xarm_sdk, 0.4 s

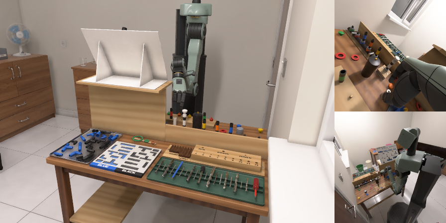R 487 -170 133, 2 0 -100, 99 -15 2, 20, tips 19 29 149, 20 84 150, 8 53 89, -13 48 80. Base. Camera 1927 -451 642, -93 13 -35, 13 99 2
arm.set_servo_cartesian([487.4, -170.1, 132.9, 178.6, 0.1, 81.5])
arm.set_gripper_position(146)
arm.move_thumb(19.1, 29.2, 148.7)
arm.move_index(19.8, 83.5, 149.9)
arm.move_middle(8.3, 52.6, 89.2)
arm.move_ring(-13.3, 48.1, 79.7)
base.move(0.0, 0.0, 0.0)

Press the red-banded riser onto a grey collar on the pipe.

arm.set_servo_cartesian([409.0, -208.0, 116.8, 179.7, -0.1, 82.7])
arm.move_thumb(19.1, 29.3, 148.8)
arm.move_index(19.6, 83.1, 149.8)
arm.move_middle(8.0, 52.8, 89.1)
arm.move_ring(-13.3, 48.1, 79.8)
